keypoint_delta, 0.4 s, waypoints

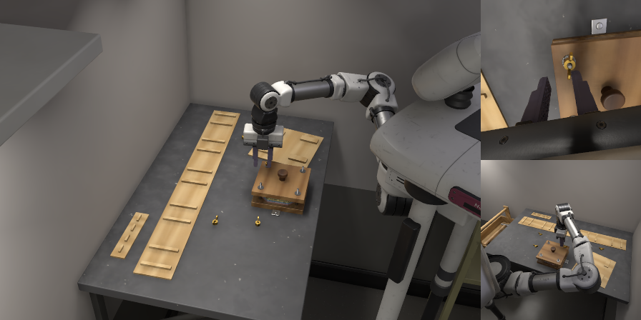R 75 903 1201, 1 100 1, 99 -1 -11, 29. Base. Camera 987, 1 60 80, 100 -1 0

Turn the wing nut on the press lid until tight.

R485500527504500490495500505 B500500500
